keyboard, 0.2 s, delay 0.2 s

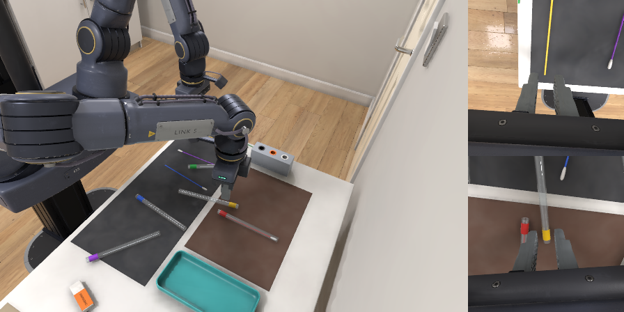R 23 593 486, 0 100 0, 27 0 96, 21. L -83 593 767, 0 100 -1, -47 0 -88, 19. Camera 651, 5 70 71, 100 -6 0

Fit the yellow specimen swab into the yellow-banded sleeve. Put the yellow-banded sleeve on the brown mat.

R> f5 L> f6
